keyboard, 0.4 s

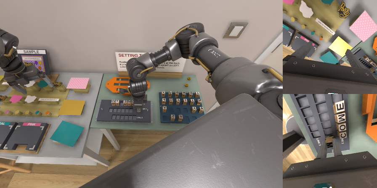R -15 663 362, 0 100 0, 3 0 100, 20. L -517 512 389, 0 100 0, 92 0 39, 110. Base. Head -28 55. Camera 717, 0 82 57, 100 0 0

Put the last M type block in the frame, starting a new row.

R> f15 x20
